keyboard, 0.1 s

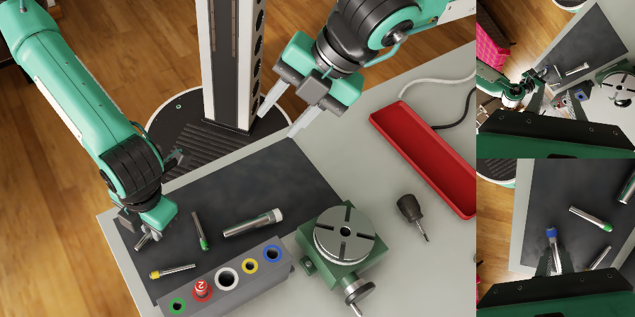R -153 770 378, 0 100 0, 82 0 -57, 16. L 63 524 436, -48 88 -6, 82 42 -38, 42. Camera 785, 0 82 57, 100 0 0

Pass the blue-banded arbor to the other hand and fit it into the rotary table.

R> r12 w1 x16
